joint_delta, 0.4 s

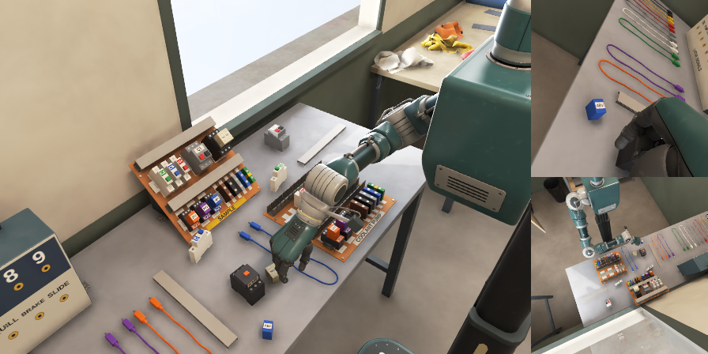R joints 40 13 -86 107 34 -58 10, 293 201 103, 0 0 -100, 16 99 0, 21, tips 15 21 124, 15 72 125, 7 43 74, -10 40 66, -21 39 59. Torso joints 845. Base. Camera -51 660 883, 51 -56 -65, -75 -66 -3

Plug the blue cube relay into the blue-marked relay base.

R585384433368672565239500t500500500i500500500m500500500r500500500l500500500 B500500500
